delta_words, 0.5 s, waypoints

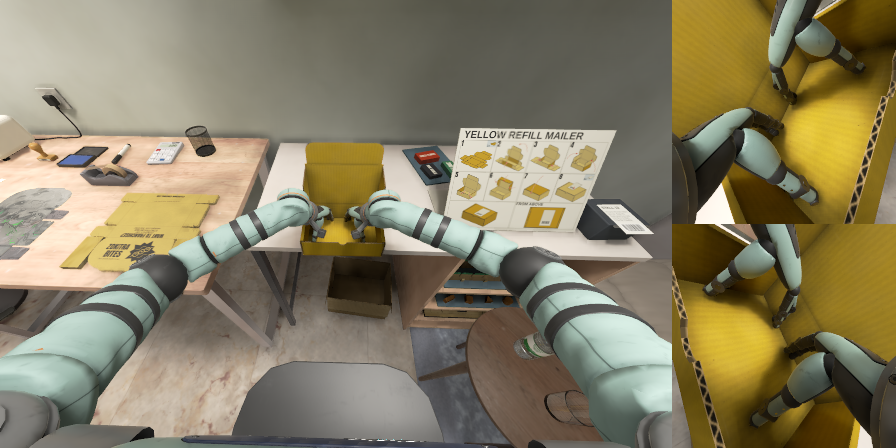R 59 557 440, 0 100 0, -45 0 89, 81, tips 13 -10 103, 18 89 104, 4 89 105. L -43 556 442, 0 100 -1, -49 0 -87, 81, tips 13 11 103, 18 -89 104, 3 -89 105. Base. Head 1 47. Camera 574, 0 77 64, 100 0 0

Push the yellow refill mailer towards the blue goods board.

R left 14 away 34 tipaway 0 close 1t500500500m500500500 L left 15 away 35 cw 1 close 1t500499500i500501500m500500500 B500500500
